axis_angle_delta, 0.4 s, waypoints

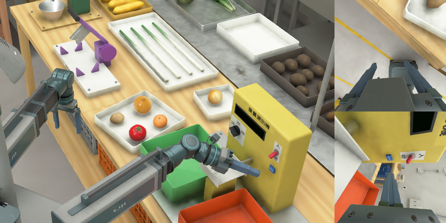R 511 -525 213, 29 -90 -33, -6 -36 93, 0. L 570 239 53, 0 0 -100, 13 -99 0, 80. Camera -738 -744 1432, 72 31 -62, 43 -90 4

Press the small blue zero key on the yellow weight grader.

right position: 0.0 0.0 -0.9; rotation: -0.86 -0.23 0.46 0.1; gripper: 0.0
left position: 0.0 0.1 -0.9
